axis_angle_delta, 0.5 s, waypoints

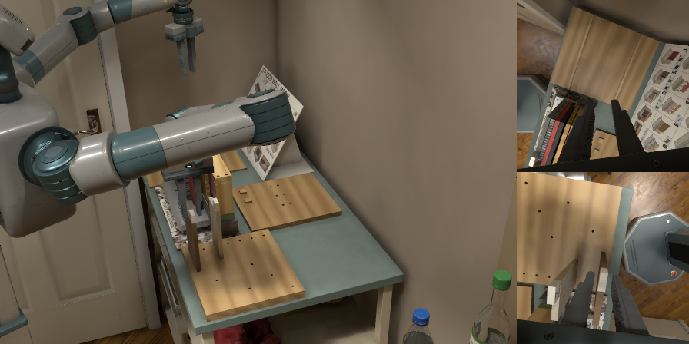R 403 -164 217, 0 0 -100, -94 35 0, 26. L 753 365 373, 0 0 -100, 99 16 0, 26. Base. Camera -294 -1380 1146, 52 69 -51, 78 -62 -4

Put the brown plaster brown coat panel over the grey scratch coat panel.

right position: 0.0 0.0 -1.3; rotation: -0.22 -0.69 0.69 0.1
left position: 0.0 0.0 0.0; rotation: 0.02 -0.97 0.25 0.1
base: 0.0 0.0 0.0
